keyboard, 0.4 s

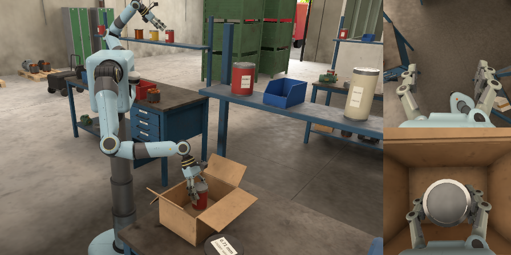R 55 783 1136, 37 87 -32, -65 0 -76, 70. L -207 131 2158, 66 69 30, 43 -2 -90, 104. Camera 914, 1 37 93, 100 -2 0

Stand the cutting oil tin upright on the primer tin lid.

R> d5 r95 s2 e1 x19
